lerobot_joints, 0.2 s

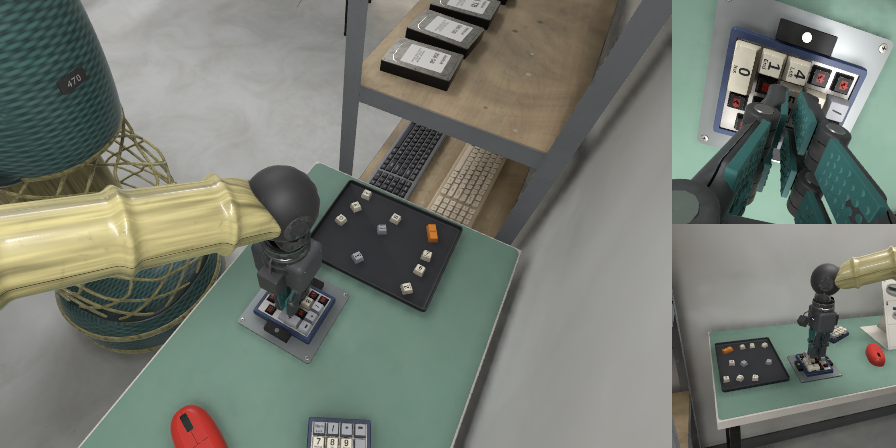R joints 116 40 55 104 106 70 -29, 744 -181 60, 0 -1 -100, 99 -10 0, 7. Torso joints 540. Camera 905 -425 658, -21 55 -81, 92 39 3
{"j1.pos": 115.8, "j2.pos": 39.5, "j3.pos": 55.4, "j4.pos": 103.8, "j5.pos": 105.5, "j6.pos": 69.8, "j7.pos": -28.5, "grip.pos": 7, "t1.pos": 540.2}

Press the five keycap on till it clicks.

{"j1.pos": 115.8, "j2.pos": 39.5, "j3.pos": 55.4, "j4.pos": 103.8, "j5.pos": 105.5, "j6.pos": 69.8, "j7.pos": -28.5, "grip.pos": 7, "t1.pos": 540.2}
